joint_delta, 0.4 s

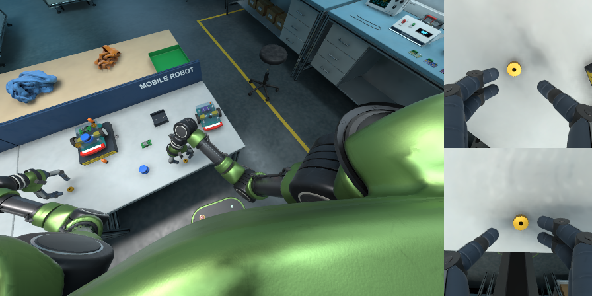R joints -32 10 104 38 -98 118, 428 81 911, 0 0 -100, 26 -96 0, 50, tips 0 -34 146, 12 33 147, -12 33 147. L joints 55 31 74 41 -99 104, 472 651 924, 1 0 -100, 86 -51 1, 50, tips 0 34 145, 12 -33 147, -12 -33 146. Torso joints 649. Base. Camera 92 -17 1633, 41 -14 -90, -33 -94 0

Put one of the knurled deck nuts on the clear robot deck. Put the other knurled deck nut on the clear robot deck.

R500500500500500500501t500499500i500501500m500500500 L503505470492519488501t500500500i500500500m500500500 B500500500
